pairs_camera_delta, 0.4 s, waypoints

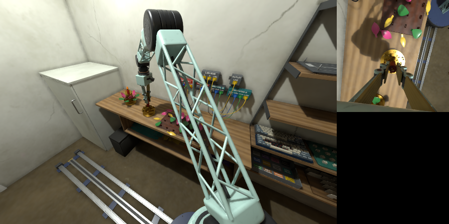R -192 -110 1034, 1 81 59, -44 53 -72, 26. Base. Head -20 37. Camera 682, 0 -80 -60

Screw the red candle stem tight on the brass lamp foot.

position x=+0 y=-1 z=+1 rotation rx=+0.2 ry=+0.2 rz=+0.4 grip=+10 | base forward=+0 left=+0 turn_left=+0.0
